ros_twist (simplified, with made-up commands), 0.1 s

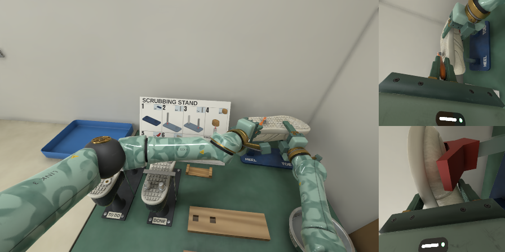R 709 -317 974, 99 10 0, 0 0 -100, 76. L 593 -169 1063, 72 -65 -24, -22 11 -97, 10. Base. Head 8 39. Camera 137 11 1428, 77 11 -63, 14 -99 0

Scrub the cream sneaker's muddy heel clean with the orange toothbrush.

right_twist: {linear: {x: -0.022, y: -0.033, z: 0.002}, angular: {x: 0.01, y: -0.01, z: -0.34}}
right_gripper: {position: 0.067}
left_twist: {linear: {x: 0.000, y: 0.000, z: 0.000}, angular: {x: 0.00, y: 0.00, z: 0.00}}
left_gripper: {position: 0.000}
cmd_vel: {linear: {x: 0.000, y: 0.000}, angular: {z: 0.00}}
head: {pan: 0.00, tilt: 0.00}
